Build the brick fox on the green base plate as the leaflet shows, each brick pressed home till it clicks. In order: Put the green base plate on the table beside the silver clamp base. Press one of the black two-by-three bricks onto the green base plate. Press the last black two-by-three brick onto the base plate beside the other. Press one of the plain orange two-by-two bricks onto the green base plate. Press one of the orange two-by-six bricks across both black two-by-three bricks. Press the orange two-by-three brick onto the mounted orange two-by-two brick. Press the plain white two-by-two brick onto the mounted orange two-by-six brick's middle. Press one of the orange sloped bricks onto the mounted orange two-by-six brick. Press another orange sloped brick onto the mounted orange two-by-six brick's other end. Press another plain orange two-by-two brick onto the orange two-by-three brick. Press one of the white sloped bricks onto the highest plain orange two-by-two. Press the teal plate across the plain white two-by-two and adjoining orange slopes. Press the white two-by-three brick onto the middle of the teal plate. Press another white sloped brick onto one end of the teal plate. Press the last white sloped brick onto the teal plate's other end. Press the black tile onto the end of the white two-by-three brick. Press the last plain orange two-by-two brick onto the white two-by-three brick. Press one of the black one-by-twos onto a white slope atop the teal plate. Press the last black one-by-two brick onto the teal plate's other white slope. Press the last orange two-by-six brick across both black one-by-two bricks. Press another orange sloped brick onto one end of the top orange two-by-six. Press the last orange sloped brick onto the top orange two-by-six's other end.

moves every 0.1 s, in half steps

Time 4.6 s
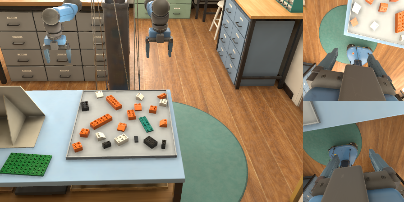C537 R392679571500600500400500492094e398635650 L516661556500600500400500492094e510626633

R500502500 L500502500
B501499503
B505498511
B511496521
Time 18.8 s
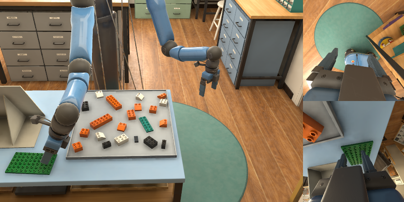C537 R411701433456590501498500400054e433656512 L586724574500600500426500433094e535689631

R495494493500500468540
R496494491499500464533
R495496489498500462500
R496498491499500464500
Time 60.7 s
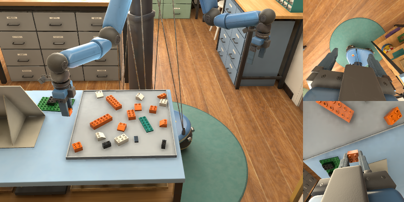C537 R418690486501600499488499401031e459638554 L644679585500600500426500433094e592645641

R420500570501496502500
R420500570
R420500570500498500500
R418500571500496500500
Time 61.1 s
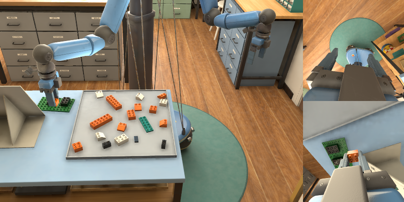C537 R400689502500600499490499400031e453640561 L644679585500600500426500433094e593645641

R418502571501496502500
R420506570
R425512567500498500500
R441524553500498500500
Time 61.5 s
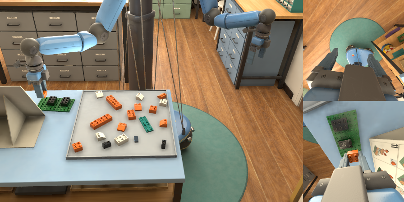C537 R383691517501600499492499400031e446639567 L644679585500600500426500433094e592645641

R461534534
R480530516
R493520505
R500512500
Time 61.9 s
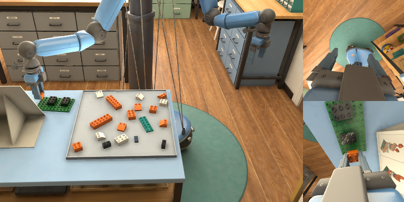C537 R380696520500600500492500400031e443638568 L644679585500600500426500433094e592645641

R502508499
hold
hold
hold
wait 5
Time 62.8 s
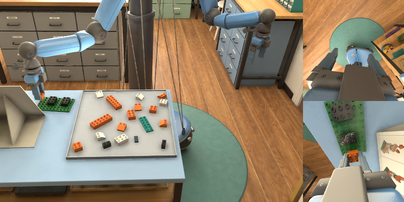C537 R380697520500600500492500400031e444639568 L644679585500600500426500433094e592645641

R502512499
R503522501
R503526501
R500524500
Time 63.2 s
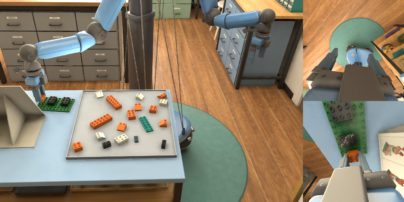C537 R380700520500600500492500400031e444639568 L644679585500600500426500433094e592645641

R499518498
R500516500
R500516500
R500518500
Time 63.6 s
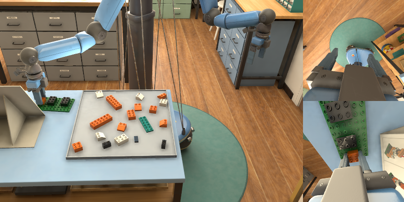C537 R380703520500600500492500400031e444638568 L644679585500600500426500433094e592645641

R500522500
R500522500
R500520500
R500518500
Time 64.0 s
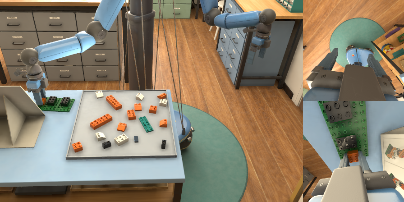C537 R380704520500600500492500400031e443638567 L644680585500600500426500433094e592645641

R500512500
R500506500
R500504500
hold
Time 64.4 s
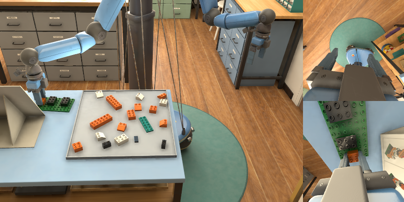C537 R380704519500600500492500400031e444639568 L644679585500600500426500433094e592645641

hold
R501504502502500499510
R501504502502500499509
R500504500500500500500
hold
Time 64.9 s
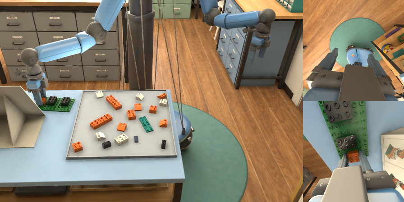C537 R380704520500600500492500400041e444638568 L644679585500600500426500433094e592645641

hold
hold
R498498501
R500482500
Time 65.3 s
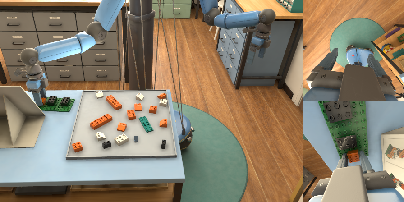C537 R380703520500600500492500400040e444639568 L644679585500600500426500433094e592645641

R503464498500500500508
R519454489500496500500
R541454482500490500500
R569466469500482500500
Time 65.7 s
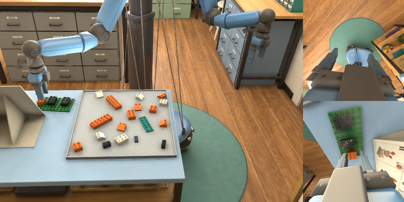C537 R387693517499600500498500400045e447640568 L644679585500600500426500433094e592645641

R590480458502474499500
R597490455502468499500
R597494455500464500500
R596498456499462498500
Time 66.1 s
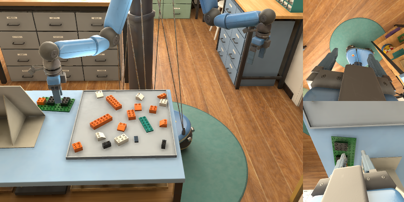C537 R408690507499600500523500403048e458645568 L644679585500600500426500433094e592645641

R593498455499462498500
R591496456501464497500
R593496458502464499500
R596496456500464500500
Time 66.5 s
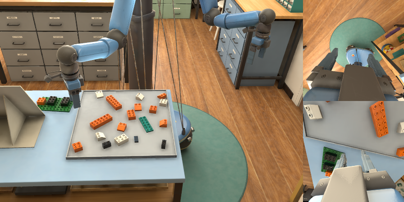C537 R429689497499600500549501413048e466646566 L644679585500600500426500433094e592645641

R599496453499464498500
R599500453499468498500
R594508457499474498500
R574522466500484500500
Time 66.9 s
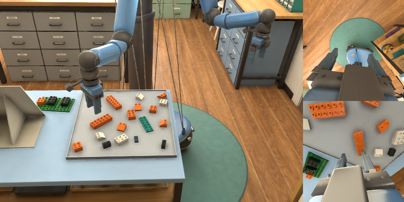C537 R450689488500600500567500426048e473646563 L644679585500600500426500433094e592645641

R549532476500492500500
R524530489499498498500
R505520497
R500512500
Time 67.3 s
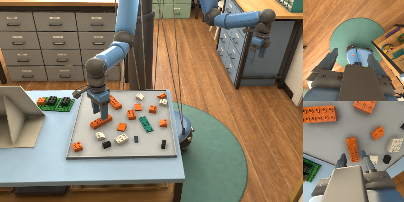C537 R454695485500600500569500427048e475646562 L644679585500600500426500433094e592645641

R500508500
hold
hold
hold
R498510501
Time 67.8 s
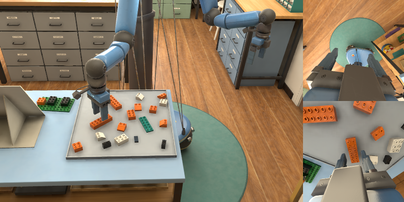C537 R455695485500600500569500427048e475646562 L644679585500600500426500433094e592645641

R499518503
R499522503
R500526500
R500528500
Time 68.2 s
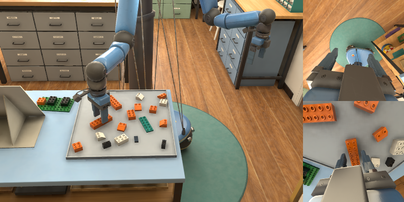C537 R455700486500600500569500427048e475647563 L644679585500600500426500433094e592645641

R500526500500500500474
R500518500
R500510500
R500506500
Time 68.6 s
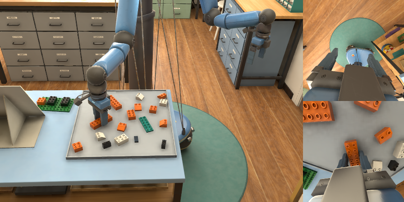C537 R455703485500600500569500427031e475647563 L644679585500600500426500433094e592645641

hold
R498504501500500500490
R498504501500500500490
R500504500
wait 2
R500486500
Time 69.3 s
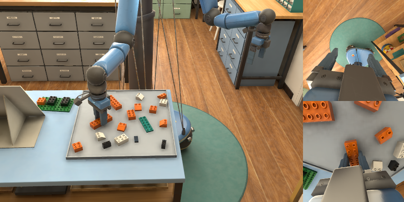C537 R455703486500600500569500427030e475647563 L644679585500600500426500433094e592645641

R498466501
R487452506500502500500
R474450515500508500500
R452460529500518500500
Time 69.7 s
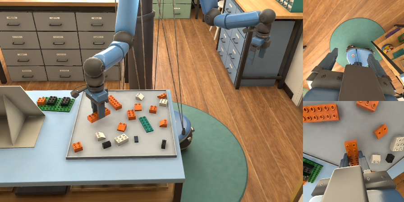C537 R452694487500600500567500425030e474647563 L644679585500600500426500433094e592645641

R431474540502528499500
R426488544502532499500
R427494543501534502500
R431498540501534502500
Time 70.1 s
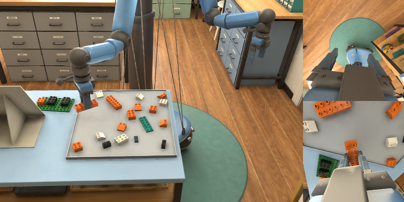C537 R436689496500600500547500412030e470648567 L644679585500600500426500433094e593645641

R434498538500534500500
R437498539500534500500
R435498540501536502500
R431498540501536502500
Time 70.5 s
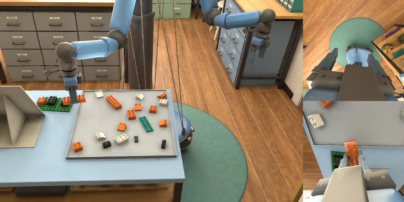C537 R422689505500600500522500402030e465648570 L644679585500600500426500433094e593645641

R429498542500534500500
R424502545500532500500
R424510545501530502500
R437524536501520502500
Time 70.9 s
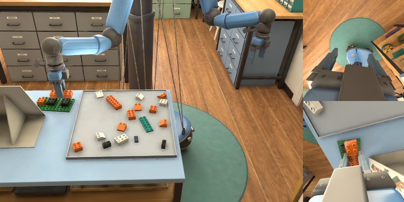C537 R405689515501600500497500400030e459647572 L644679585500600500426500433094e593645641

R458532524500508500500
R479528512
R495520503
R500512500
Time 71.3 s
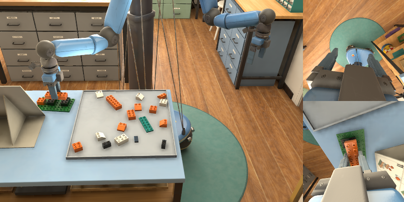C537 R400694518501600500493500400030e457646573 L644679585500600500426500433094e592645641

hold
R500504500
hold
R500502500500502500500
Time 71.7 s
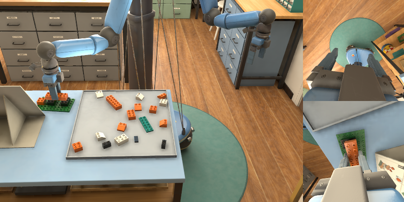C537 R400695518501600500494500400030e457646573 L644679585500600500426500433094e592645641

hold
hold
R501510502
R503516501
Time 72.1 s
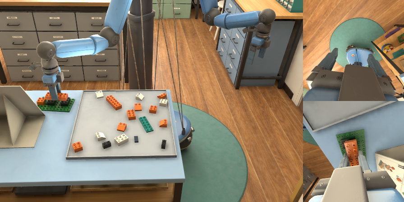C537 R400696518500600500493500400030e457646573 L644679585500600500426500433094e592645641

R502516499
R500514500
R500516500
R500516500
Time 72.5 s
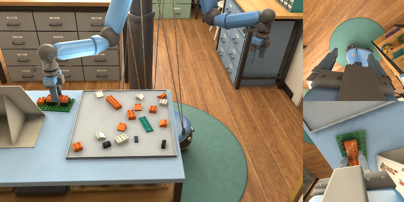C537 R400698518500600500493500400030e457646573 L644679585500600500426500433094e592645641

hold
hold
hold
R500520500
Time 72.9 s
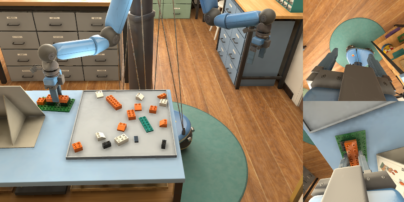C537 R400698518500600500493500400030e457646573 L644680585500600500426500433094e592645641

R500524500
R500530500
R500534500
R500530500
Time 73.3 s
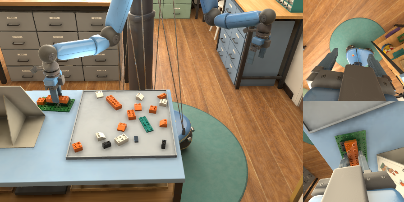C537 R400699518500600499493499400030e457646573 L645680585500600500426499433094e592645641

R500528500
R500518500
R500508500
R500504500
hold
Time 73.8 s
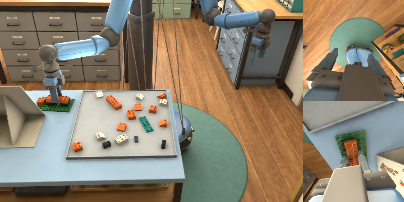C537 R400699518500600500493500400030e458647573 L644679585500600500426500433094e592645641

hold
hold
R501504502500500500510
R500504500500500500509
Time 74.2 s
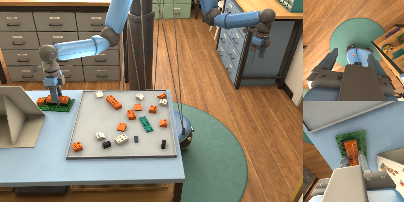C537 R400699518500600499493499400030e458647573 L644679585500600500426500433094e592645641

hold
hold
hold
hold
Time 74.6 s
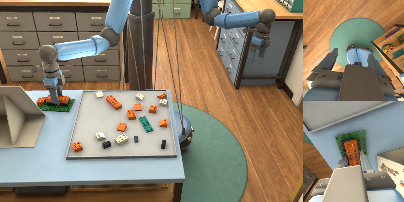C537 R400699518500600500493500400039e458647573 L644679585500600500426500433094e593645641

R498492501
R498474501
R511462498500502500508
R532458493500508500500
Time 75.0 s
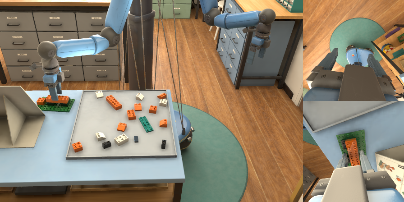C537 R401694518500600499492499400039e458647573 L644679585500600500426500433094e592645641

R554466487502518499500
R574478483502526499500
R582490482500532500500
R581498483500536500500
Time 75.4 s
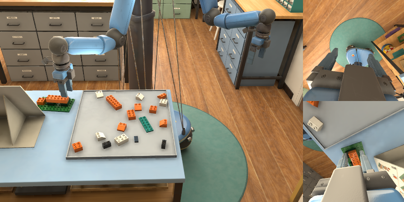C537 R416688515500600500474500403039e465649575 L644679585500600500426500433094e592645641

R576500484500536500500
R572502484499534498500
R569504484501534497500
R567502485501534497500
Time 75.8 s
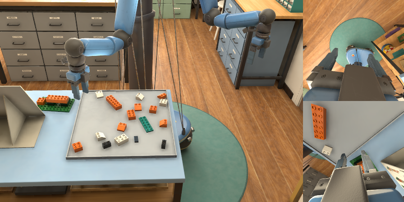C537 R432688511500600500449500414047e472651577 L644679585500600500426500433094e592645641

R567502485500534500500
R565502485500536500500
R565502485499536498500
R567502485499534498500
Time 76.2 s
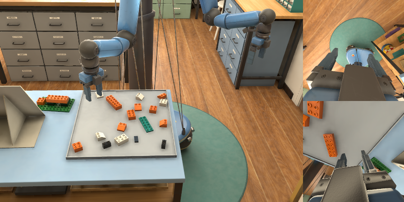C537 R447687508500600500428500431047e477652579 L644679585500600500426500433094e592645641

R567502485500534500500
R570502486500536500500
R572502484501536497500
R576502484501534497500
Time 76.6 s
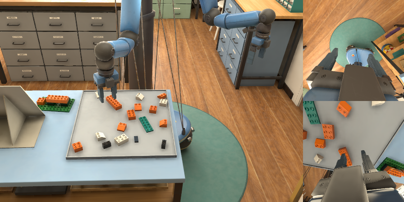C537 R462687504500600500412500453047e480652579 L644679585500600500426500433094e592645641

R582504482500534500500
R590510479500534500500
R581520480499526498500
R559532486499512498500
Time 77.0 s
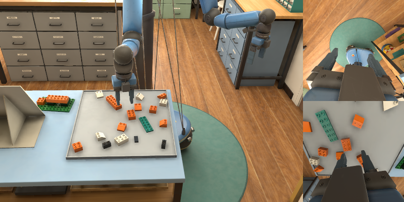C537 R481689500499600500403499475047e484652577 L644679585500600500426500433094e592645641

R534534493
R514526495
R502516499
hold
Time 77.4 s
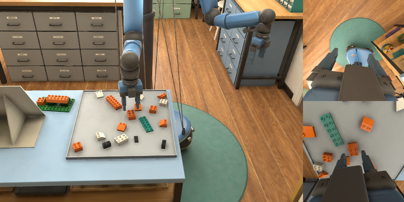C537 R486695499500600500403500476047e485652578 L644679585500600500426500433094e592645641

R498504501
R500504500
hold
hold
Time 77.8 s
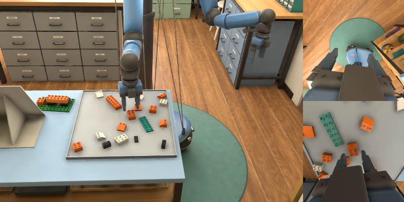C537 R486695499500600500403500476047e485652578 L644679585500600500426500433094e592645641

hold
R498510501
R499518503
R501522502
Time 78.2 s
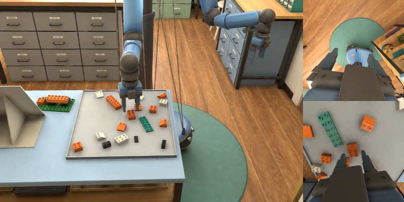C537 R486697499500600500403500476047e485652578 L644679585500600500426500433094e592645641

R500526500
R500528500
R500526500500500500474
R500520500
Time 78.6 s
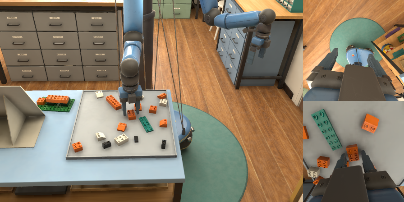C537 R486703499500600500403500476047e485652579 L644679585500600500426500433094e592645641

R500512500
hold
hold
R500502500500500500469
